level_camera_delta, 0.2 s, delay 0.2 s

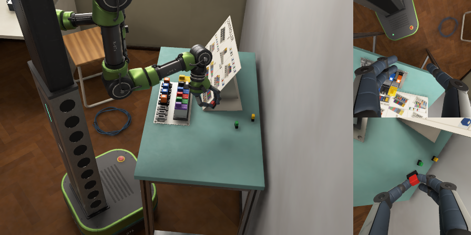R 159 1136 1148, 51 86 -5, 77 -43 47, 11, tips 0 -9 146, 12 18 146, -12 21 147. L -250 1104 1470, 6 100 -5, -16 5 99, 61, tips 0 39 146, 12 -39 147, -12 -39 147. Base. Camera 1303, 0 73 68, 100 -1 0

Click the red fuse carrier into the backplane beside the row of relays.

R384492560532570511489t500514494i500478491m500500499 L499500500500500500501t500500500i500500500m500500500 B500500500
